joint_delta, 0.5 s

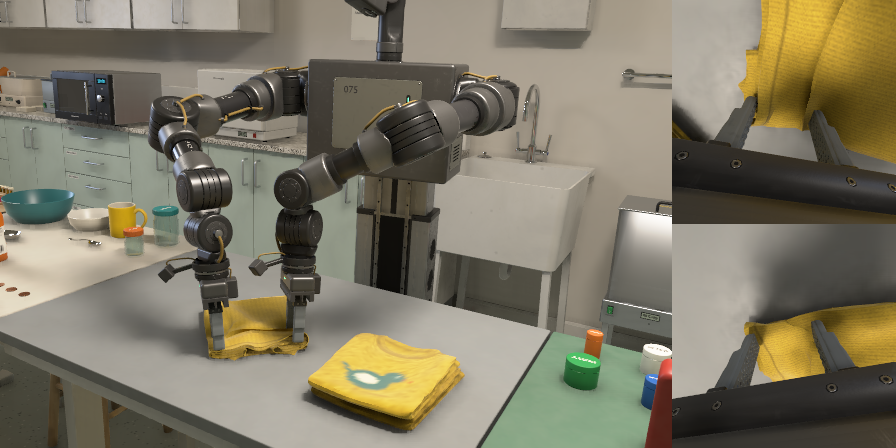R joints 83 17 -110 74 -59 0 21, 590 -145 785, 6 12 -99, -80 -59 -12, 60. L joints 87 -10 -120 80 -62 -5 -52, 498 -25 785, 13 3 -99, -79 -60 -12, 60. Torso joints 733. Base. Camera 1515 458 1318, -90 -35 -27, -38 93 3

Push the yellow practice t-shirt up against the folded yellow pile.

R498492500482506504492515 L500502495491502501490515 B500500500
